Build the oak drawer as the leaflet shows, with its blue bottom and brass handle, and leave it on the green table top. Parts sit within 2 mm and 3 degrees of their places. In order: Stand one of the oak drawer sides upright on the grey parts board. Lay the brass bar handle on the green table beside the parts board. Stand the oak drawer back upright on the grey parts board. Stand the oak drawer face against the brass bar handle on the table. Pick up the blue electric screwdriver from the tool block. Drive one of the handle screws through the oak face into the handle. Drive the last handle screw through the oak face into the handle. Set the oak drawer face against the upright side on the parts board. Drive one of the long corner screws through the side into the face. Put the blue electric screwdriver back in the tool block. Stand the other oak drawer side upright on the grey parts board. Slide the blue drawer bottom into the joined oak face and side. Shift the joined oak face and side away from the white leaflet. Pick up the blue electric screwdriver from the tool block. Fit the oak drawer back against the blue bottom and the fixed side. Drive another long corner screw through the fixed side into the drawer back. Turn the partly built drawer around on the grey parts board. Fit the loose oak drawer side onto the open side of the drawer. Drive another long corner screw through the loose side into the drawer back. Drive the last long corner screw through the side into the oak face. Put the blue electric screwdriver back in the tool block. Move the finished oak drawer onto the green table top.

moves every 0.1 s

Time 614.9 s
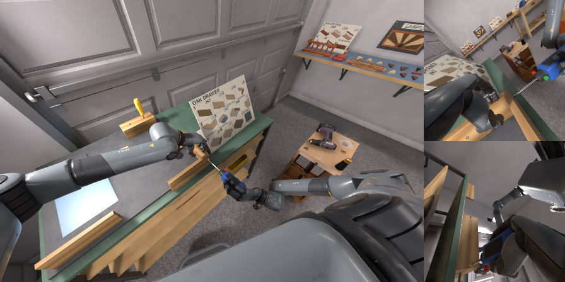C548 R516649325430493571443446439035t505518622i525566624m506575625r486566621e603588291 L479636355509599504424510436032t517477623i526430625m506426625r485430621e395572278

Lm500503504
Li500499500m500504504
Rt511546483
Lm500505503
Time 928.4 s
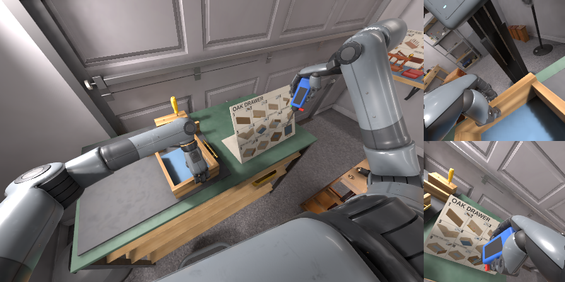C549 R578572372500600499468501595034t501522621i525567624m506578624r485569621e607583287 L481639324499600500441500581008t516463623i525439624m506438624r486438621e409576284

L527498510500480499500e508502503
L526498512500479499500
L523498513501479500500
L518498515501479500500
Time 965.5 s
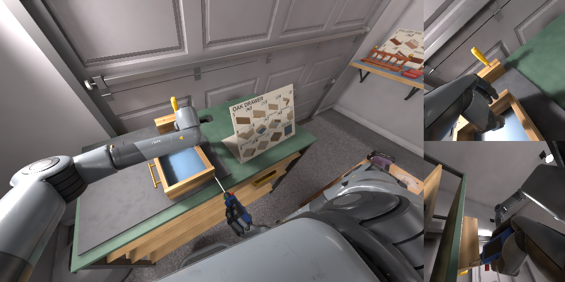C549 R517648295450498587430443458035t502521621i525567624m506578624r486568621e600589293 L465628374500600499549500413036t517480623i526427625m506427625r485427621e413573288

L492506524
L494506513
L496504506
hold
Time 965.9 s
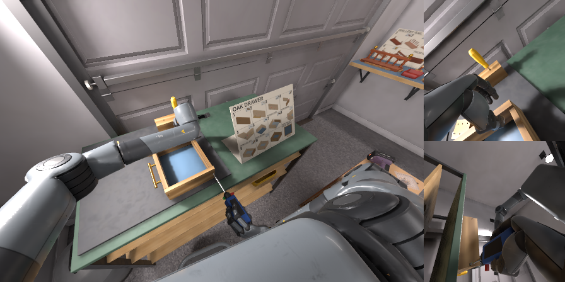C549 R517648295450498587430443458035t502521621i525567624m506578624r486568621e600589293 L462630381499600500550500413036t517480623i526427625m506427625r485427621e417573289

Rt513545483
hold
hold
hold
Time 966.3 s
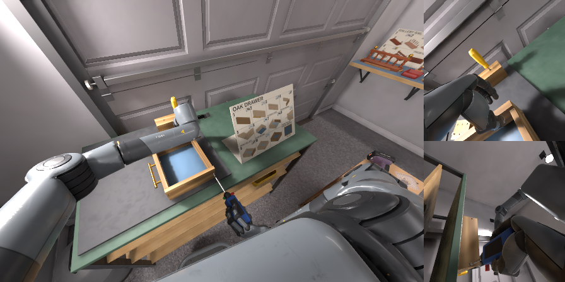C549 R517648295450498587430443458034t501521621i525567624m506578624r486568621e600589293 L462630381499600500550501413036t517480623i526427625m506427625r485427621e417573289

hold
hold
hold
hold
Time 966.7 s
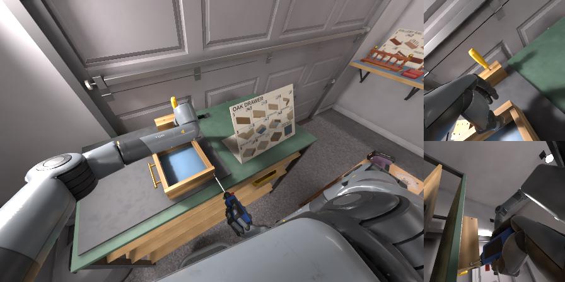C549 R517648295450498587430443458034t501521621i525567624m506578624r486568621e600589293 L462630381499600500550501413036t517480623i526427625m506427625r485427621e417573289

hold
L500503501500501500500t500496500i500503500m500503500r500503500
L500506502500502500500t500493499i500504499m500502499
L500512502500502500500t499498500i500502500m500502500r500501500
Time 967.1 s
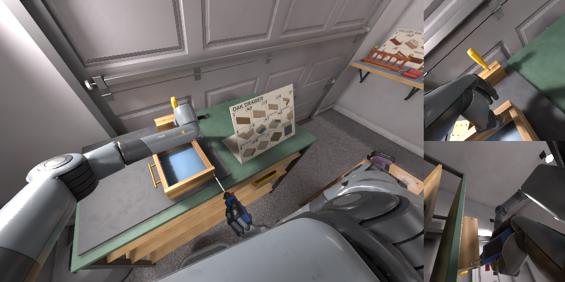C549 R517648295450498587430443458034t501521621i525567624m506578624r486568621e600589293 L462632382499600500548501413031t517477623i526429625m506429625r485429621e417574289

L500517502500502500500t500495499i500504499m500502499r500501500
L500520501500502500500t501488497i499507498m500504499
L500520501t500498500i500501500m500501500
L500516500t500505501i500497501m500499501e503504499
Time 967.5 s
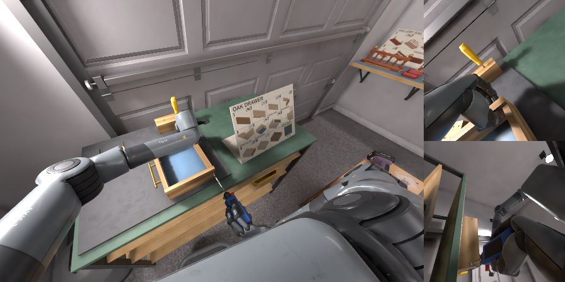C549 R517648295450498587430443458034t501521621i525567624m506578624r485568621e600589293 L462640382499600500546500411021t517471622i525435623m506432624r485430621e419577289

L499512500t499507502
hold
L500502500t500501500
hold
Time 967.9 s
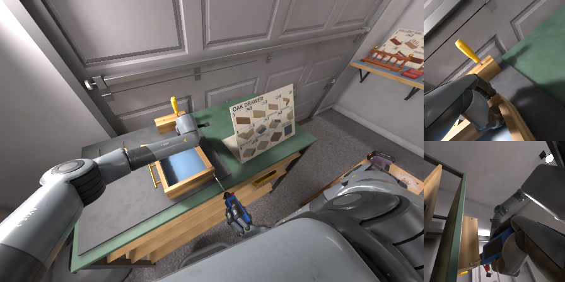C549 R517648295450498587430443458034t501521621i525567624m506578624r485568621e600589293 L462643382499600500546500411030t517477624i526430625m506430625r485430621e420578289

hold
hold
hold
Lt500495500i500505500m500505500r500504500
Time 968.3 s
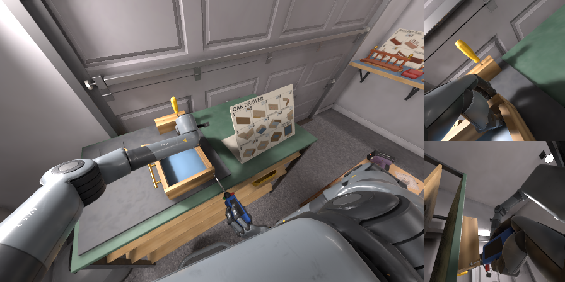C549 R517648295450498587430443458034t501521621i525567624m506578624r485568621e600589293 L462643382499600500546500411030t517477623i526430625m506430625r485430621e420578289

hold
Li500505500m500505500r500504500
Rt515545483m501484495r500494498 Lt500496500i500505500m500505500r500504500
Lt500501500i500505500m500505500r500504500
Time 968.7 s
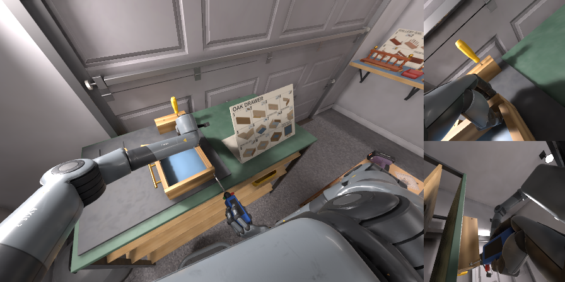C549 R517648295450498587430443458034t501521621i525567624m506578624r486568621e600589293 L462643382499600500546500411020t517473623i525436625m506435625r486434621e420578289

Lt500502500i500505500m500506500r500504500
Li500505500m500506500r500504500
Li500505500m500506500r500504500
Li499505500m500506500r500504500
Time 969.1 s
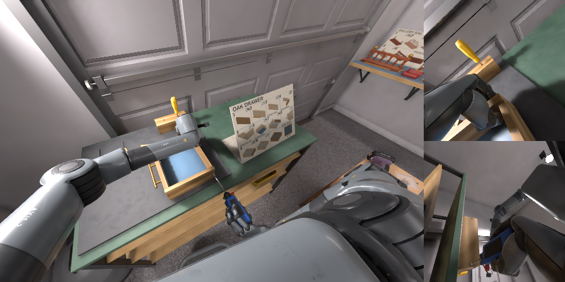C549 R517648295450498587430443458034t502521621i525567624m506578624r486568621e600589293 L462643382499600500546500411015t517474624i524442625m506443625r486440621e420578289

Li499506500m500505500r500504500
Lt500495499i500503499m500502499r501506500
Lt502477493i499512494m500507496r501508500
Lt505461483i498521489m500511493
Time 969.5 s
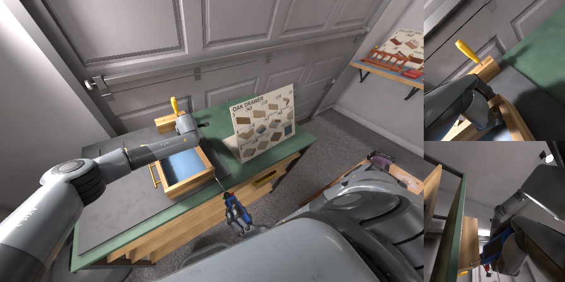C549 R517648295450498587430443458034t502521621i525567624m506578624r486568621e600589293 L462643382499600500546500411010t517472623i524445625m506446625r487446621e420578289

Lt507454476i498526485m500515491r501507497
Lr501509496
Lt507455476i498527485m500516491
hold
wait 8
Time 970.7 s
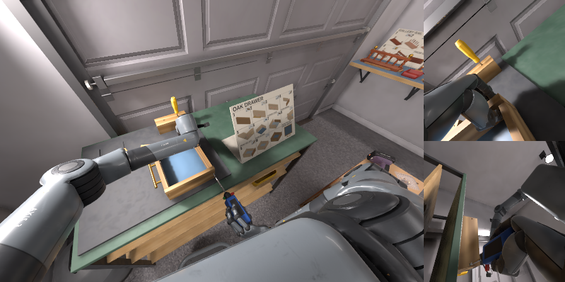C549 R517648295450498587430443458034t502521621i525567624m506578624r486568621e600589293 L462643382499600500546501411008t516471623i524446624m506446625r487447622e420578289

R499499501 Li498526486m500515492r501509495
R499499502
R499499502
R498500502
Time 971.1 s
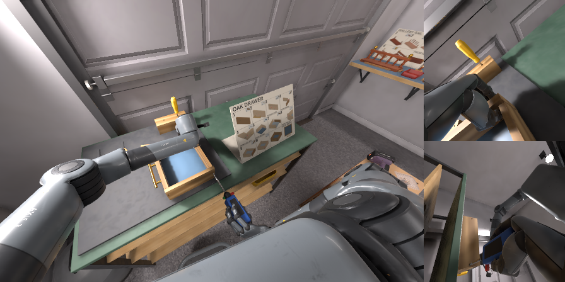C549 R517648295450498587430443458034t502521621i525567624m506577624r486568620e600589293 L462643383499600500546501411008t516470623i524446624m506446625r487447621e420578289

R498500503
hold
hold
hold
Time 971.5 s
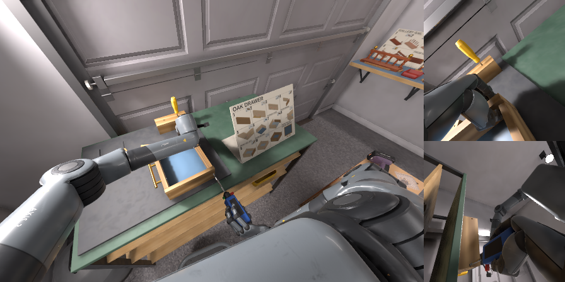C549 R517648296450497587430443458034t502521621i525567624m506577624r486568620e600589293 L462643383499600501546501411008t516470623i524446625m506446625r487447621e420578289

hold
R499499503
hold
hold
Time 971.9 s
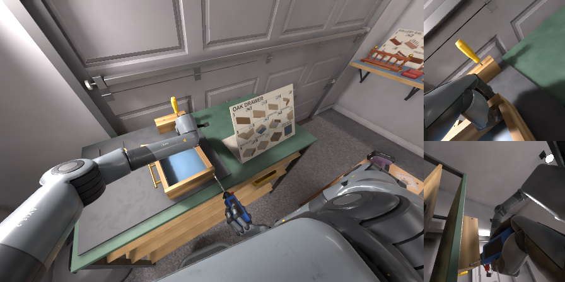C549 R517648296450497587430443458034t501521621i525567624m506577624r486568620e600589294 L462643383499600501546501411008t516470623i524446625m506446625r487447621e420578289

hold
R498499503
hold
hold
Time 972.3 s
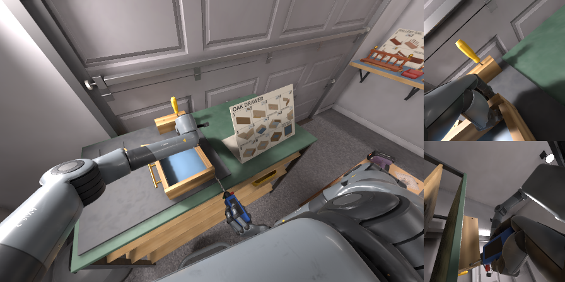C549 R517648296450497587429443458034t501521621i525567624m506578624r486568620e600589294 L462643383499600501546501411008t516470623i524445625m506446625r487447621e420578289

hold
hold
hold
hold
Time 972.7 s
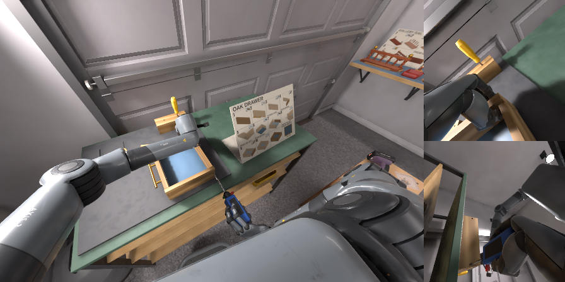C549 R517648296450498587429443458034t501521621i525567624m506578624r486568620e600589294 L462643383499600501546501411008t516470623i524445625m506446625r487447621e420578289

hold
hold
hold
Lt508456476m500515492r501510495
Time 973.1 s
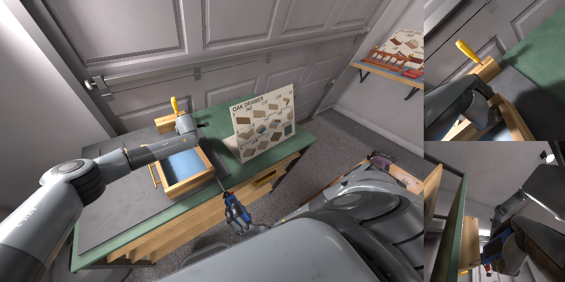C549 R517648296450498587429443458034t501521621i525567623m506578624r486568620e600589294 L462643383499600501546501411008t516470623i524445625m506446625r487447621e420578289

hold
hold
hold
hold
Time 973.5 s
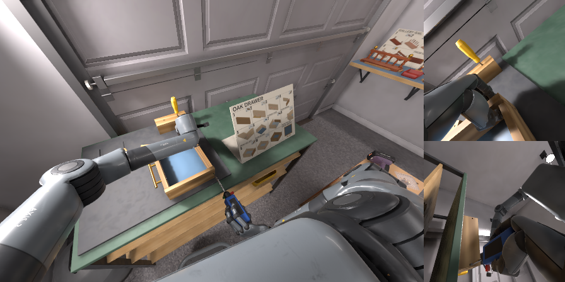C549 R517648296450498587429443458034t501521621i525567623m506578624r486568620e600589294 L462643383499600501546501411008t517470623i524445625m506446625r487447621e420578289

R499499501
hold
hold
hold
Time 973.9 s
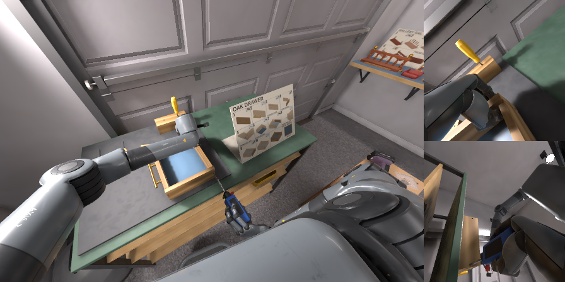C549 R517648296450498587429443458034t501521621i525567624m506578624r486568620e600589293 L462643383499600501546501411008t517470623i524445625m506446625r487447621e420578289

Lr501511494
hold
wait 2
R500499501 L502499498500502500500
L502499498500504500500
